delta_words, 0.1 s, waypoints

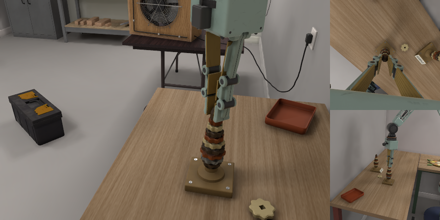R 107 305 550, 0 100 0, 43 0 -90, 23. Base. Camera 1323, 0 49 87, 100 0 0

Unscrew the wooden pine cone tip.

R right 0 ccw 1 close 4
